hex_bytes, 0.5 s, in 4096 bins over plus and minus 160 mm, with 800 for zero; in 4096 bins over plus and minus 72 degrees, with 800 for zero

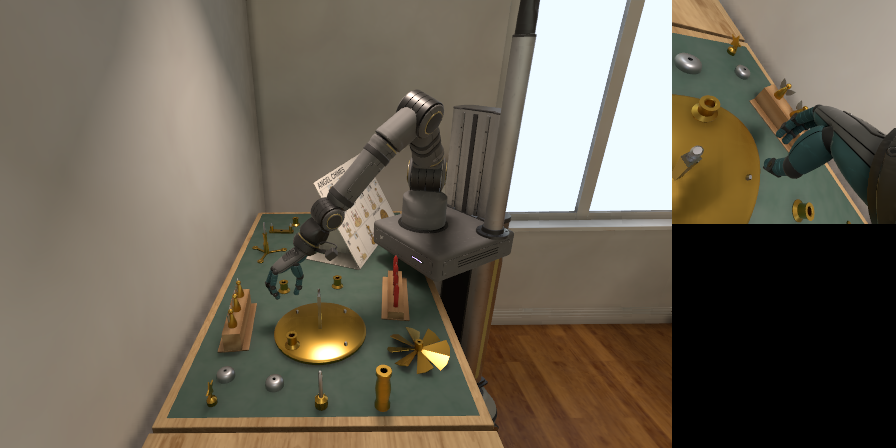R -127 526 793, -2 100 0, -97 -2 -26, 33, tips 13 17 105, 20 62 105, 6 62 105. Base. Camera 1414, -1 40 92, 100 1 0

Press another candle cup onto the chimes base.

3207C281D8108017FF97A800800800800800800800800800800800800
